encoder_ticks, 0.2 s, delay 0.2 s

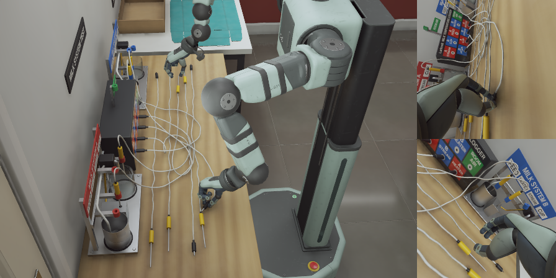R joints 119 33 7 119 5 37 -29, 458 -281 84, -1 -2 -100, 100 -4 -1, 21, tips 12 22 104, 20 56 105, 5 56 105, -8 34 55. L joints 92 19 -23 116 -67 45 -101, 374 294 13, 22 25 -94, -77 64 -1, 0, tips 12 -31 104, 13 -50 106, 5 -37 62, -8 -32 51. Torso joints 833. Base. Camera 437 1113 1039, -6 -73 -68, -100 7 1
3398,2420,2124,3400,2107,2468,1718,21,12,22,104,20,56,105,5,56,105,-8,34,55,3099,2267,1787,3372,1284,2563,898,0,12,-31,104,13,-50,106,5,-37,62,-8,-32,51,833,0,0,2048

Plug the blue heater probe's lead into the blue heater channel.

3397,2419,2124,3399,2108,2467,1719,21,13,22,104,20,56,105,5,56,105,-8,34,55,3098,2266,1788,3371,1286,2563,901,0,15,-49,96,14,-39,102,5,-37,62,-8,-31,50,833,0,0,2048
